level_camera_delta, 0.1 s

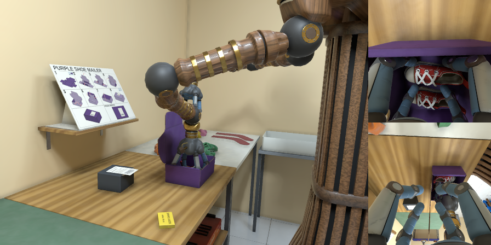R 24 201 1482, -13 93 -35, 44 -27 -86, 46, tips 0 -33 179, 33 0 179, 0 32 179, -32 0 179. L 42 444 1236, 0 100 0, -93 0 -37, 86, tips 0 52 179, 53 0 178, 0 -53 179, -52 0 179. Base. Camera 471, 1 16 99, 100 -3 0

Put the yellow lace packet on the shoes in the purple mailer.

R500500500500500500499t500500500i500500500m500500500r500500500 L500490500500500500499t500500500i500500500m500500500r499500500 B500500500
